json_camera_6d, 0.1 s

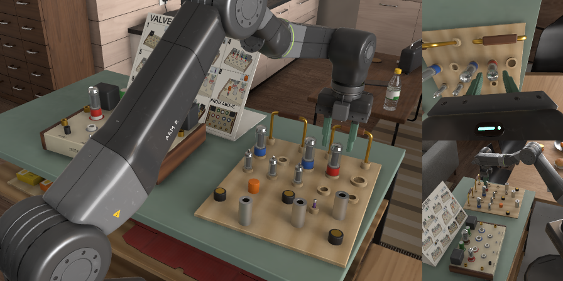R 292 5 1026, -1 87 49, 89 23 -39, 44. Base. Camera 610, 1 -87 -49
{"arm": {"position": [0.292, 0.005, 1.026], "rotation": [0.452, -0.430, 0.781, 0.892, 0.228, -0.390], "gripper": 0.044}, "base": [0.000, 0.000, 0.000]}

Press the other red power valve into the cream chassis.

{"arm": {"position": [0.291, 0.027, 1.038], "rotation": [0.452, -0.437, 0.778, 0.892, 0.230, -0.389], "gripper": 0.044}, "base": [0.000, 0.000, 0.000]}
